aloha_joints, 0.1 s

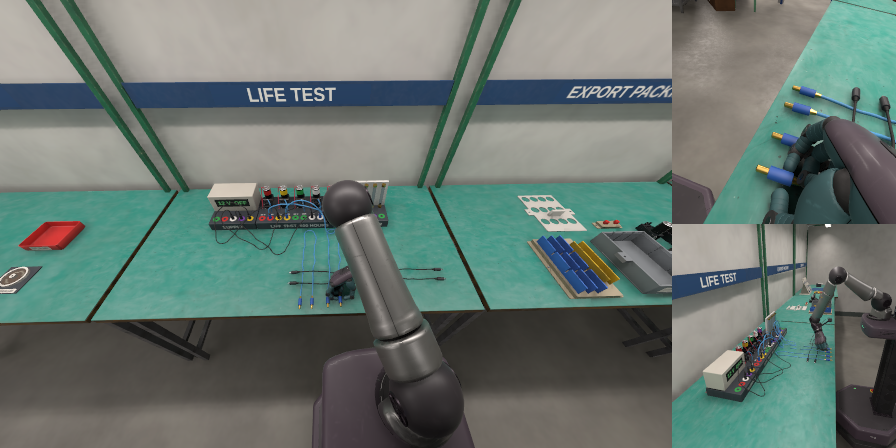R joints -23 62 -26 103 -113 -72 49, 362 123 -4, -45 0 -89, -1 100 0, 8, tips 19 30 106, 18 64 107, 6 43 74, -10 40 66, -21 39 60. Torso joints 701. Base. Camera 20 152 785, 67 -2 -74, -3 -100 0
[-0.395, 1.079, -0.453, 1.804, -1.970, -1.261, 0.847, 0.09, 0.019, 0.030, 0.106, 0.018, 0.064, 0.107, 0.006, 0.043, 0.074, -0.010, 0.040, 0.066, -0.021, 0.039, 0.060, 0.701, 0.000, 0.000, 0.000]

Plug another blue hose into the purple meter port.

[-0.393, 1.090, -0.451, 1.801, -1.967, -1.253, 0.846, 0.03, 0.018, 0.033, 0.106, 0.018, 0.060, 0.107, 0.006, 0.043, 0.074, -0.010, 0.040, 0.066, -0.021, 0.040, 0.059, 0.700, 0.000, 0.000, 0.000]
